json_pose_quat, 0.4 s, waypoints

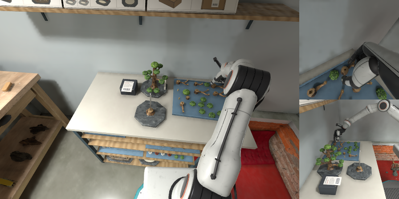R 823 -341 84, 32 19 -93, 47 -88 -3, 32, tips 21 30 177, 22 103 178, 8 62 105, -14 57 94, -30 56 85. Base. Camera 20 157 786, 65 2 -76, 3 -100 0
{"arm": {"position": [0.823, -0.341, 0.084], "rotation": [0.058, -0.954, -0.233, -0.180], "gripper": 0.032, "thumb": [0.021, 0.030, 0.177], "index": [0.022, 0.103, 0.178], "middle": [0.008, 0.062, 0.105], "ring": [-0.014, 0.057, 0.094], "little": [-0.030, 0.056, 0.085]}, "base": [0.000, 0.000, 0.000]}

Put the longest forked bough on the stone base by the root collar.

{"arm": {"position": [0.840, -0.351, 0.043], "rotation": [0.063, -0.954, -0.233, -0.176], "gripper": 0.031, "thumb": [0.022, 0.029, 0.177], "ring": [-0.014, 0.057, 0.093]}}
